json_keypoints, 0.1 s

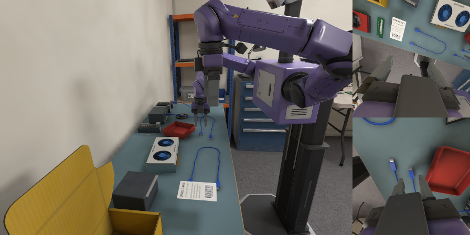R 442 -31 68, 0 0 -100, 99 -12 0, 40. L 448 394 341, 0 0 -100, 0 -100 0, 94. Base. Camera 525 965 507, 5 -93 -37, -100 -3 -6
{"right": {"points": [442.1, -30.7, 187.8, 412.5, -27.0, 67.8, 472.1, -34.3, 67.9]}, "left": {"points": [447.7, 394.0, 461.2, 447.7, 337.0, 341.2, 447.7, 451.0, 341.2]}, "base": [0.0, 0.0, 0.000]}

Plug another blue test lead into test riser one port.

{"right": {"points": [442.1, -32.6, 180.7, 414.0, -29.1, 60.6, 470.6, -35.9, 60.7]}, "left": {"points": [447.5, 393.7, 461.3, 447.6, 336.7, 341.3, 447.6, 450.7, 341.3]}}
